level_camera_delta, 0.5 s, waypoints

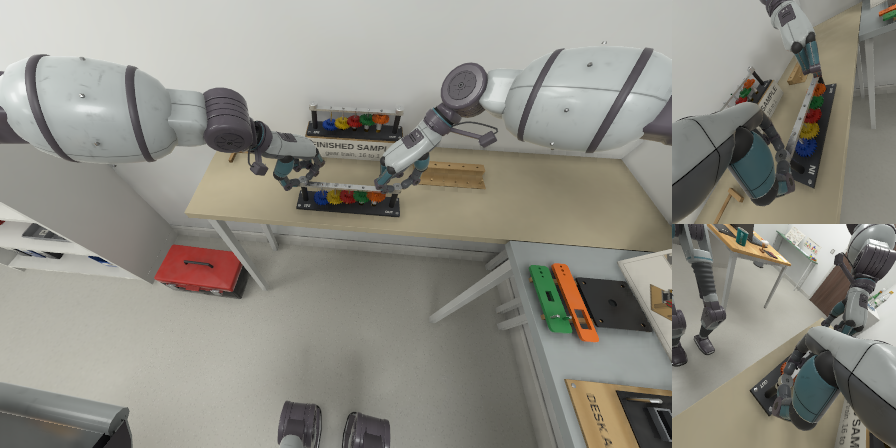R 155 496 426, 1 100 0, -96 1 -29, 7, tips 25 38 132, 26 77 135, 8 54 81. L -89 497 452, 0 100 3, -80 2 -60, 7, tips 25 -39 133, 26 -77 135, 9 -56 78. Base. Camera 576, 0 84 54, 100 0 0

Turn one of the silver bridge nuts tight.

R500499503500560501493t500510495i502486493m500502498 L501500501499560500493t501489495i502514493m500500500 B501500500
